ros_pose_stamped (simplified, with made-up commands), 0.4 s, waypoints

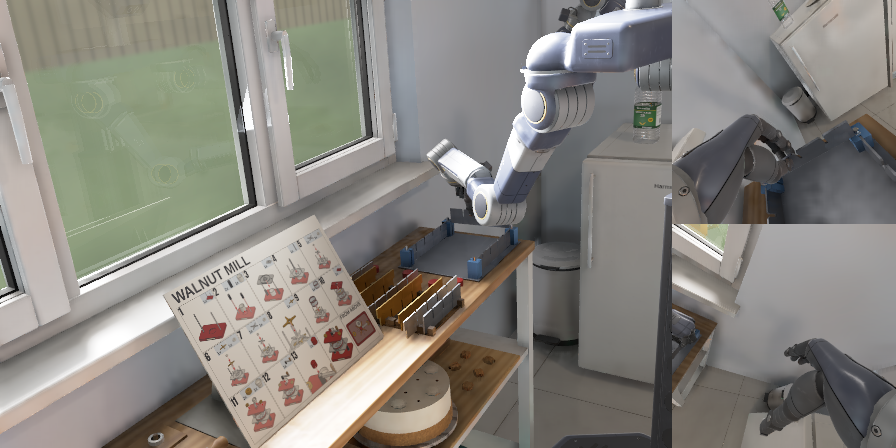R 460 -374 422, 0 0 -100, 100 0 0, 96, tips 15 -12 123, 21 106 124, 4 106 125, -13 107 122, -28 104 102. L 543 -107 89, 3 -11 -99, -27 96 -12, 0, tips 14 -39 124, 24 -52 125, 6 -54 125, -10 -43 56, -22 -42 51. Base. Camera -590 1290 706, 74 -59 -33, -65 -75 -10
right_pose: {position: {x: 0.4596, y: -0.3744, z: 0.4218}, orientation: {x: -0.707, y: -0.707, z: -0.001, w: 0.002}}
right_gripper: {position: 0.0960}
right_thumb: {thumb_x: 0.0149, thumb_y: -0.0120, thumb_z: 0.1231}
right_index: {index_x: 0.0211, index_y: 0.1056, index_z: 0.1242}
right_middle: {middle_x: 0.0039, middle_y: 0.1063, middle_z: 0.1253}
right_ring: {ring_x: -0.0126, ring_y: 0.1067, ring_z: 0.1216}
right_little: {little_x: -0.0281, little_y: 0.1044, little_z: 0.1022}
left_pose: {position: {x: 0.5426, y: -0.1075, z: 0.0890}, orientation: {x: -0.136, y: 0.989, z: -0.058, w: 0.008}}
left_gripper: {position: 0.0000}
left_thumb: {thumb_x: 0.0140, thumb_y: -0.0392, thumb_z: 0.1242}
left_index: {index_x: 0.0240, index_y: -0.0524, index_z: 0.1253}
left_middle: {middle_x: 0.0062, middle_y: -0.0536, middle_z: 0.1251}
left_ring: {ring_x: -0.0103, ring_y: -0.0426, ring_z: 0.0561}
left_little: {little_x: -0.0220, little_y: -0.0418, little_z: 0.0507}
base: {forward: 0.0000, left: 0.0000, turn_left: 0.000}

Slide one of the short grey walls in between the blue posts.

right_pose: {position: {x: 0.4595, y: -0.3743, z: 0.4219}, orientation: {x: -0.707, y: -0.707, z: -0.001, w: 0.001}}
left_pose: {position: {x: 0.5439, y: -0.1079, z: 0.0881}, orientation: {x: -0.138, y: 0.989, z: -0.060, w: 0.002}}
left_thumb: {thumb_x: 0.0145, thumb_y: -0.0490, thumb_z: 0.1211}
left_index: {index_x: 0.0228, index_y: -0.0478, index_z: 0.1236}
left_middle: {middle_x: 0.0058, middle_y: -0.0494, middle_z: 0.1231}
left_ring: {ring_x: -0.0107, ring_y: -0.0421, ring_z: 0.0558}
left_little: {little_x: -0.0216, little_y: -0.0418, little_z: 0.0506}
base: {forward: -0.0001, left: 0.0001, turn_left: 0.000}
